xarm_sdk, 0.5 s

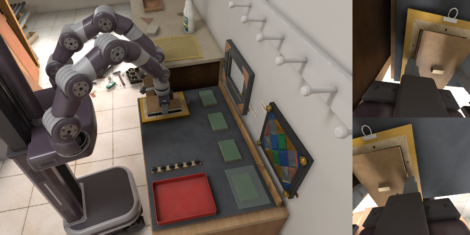R 469 -26 67, 0 2 -100, -16 -99 -2, 0. L 494 110 68, -1 -3 -100, -18 -98 3, 0. Base. Camera 264 -912 923, 20 68 -71, 94 -33 -5
right.set_servo_cartesian([468.6, -26.5, 67.4, -178.9, 0.0, -9.5])
right.set_gripper_position(0)
left.set_servo_cartesian([493.8, 109.6, 67.7, 178.0, 0.4, -10.1])
left.set_gripper_position(0)
base.move(0.0, 0.0, 0.0)

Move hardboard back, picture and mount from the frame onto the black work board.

right.set_servo_cartesian([457.9, -89.6, 79.1, -177.9, -0.2, -9.4])
left.set_servo_cartesian([480.4, 37.0, 79.1, 177.2, 0.3, -10.1])
base.move(0.2, 0.1, 0.0)
